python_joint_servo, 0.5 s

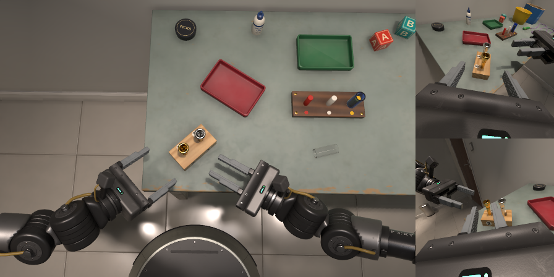R joints 40 51 -98 123 25 -5 -141, 414 -73 927, 49 86 -10, 87 -50 0, 30. L joints 46 45 -104 134 29 -43 -141, 412 65 915, 61 -67 -42, -74 -67 0, 85. Torso joints 765. Camera 296 -50 1698, 23 0 -97, 2 -100 0
right.servo_j([0.696, 0.884, -1.704, 2.150, 0.439, -0.092, -2.454])
right.gripper.move(0.030)
left.servo_j([0.807, 0.781, -1.821, 2.342, 0.514, -0.755, -2.465])
left.gripper.move(0.085)
torso.move(0.765)

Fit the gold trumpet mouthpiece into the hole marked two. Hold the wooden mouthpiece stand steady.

finish()
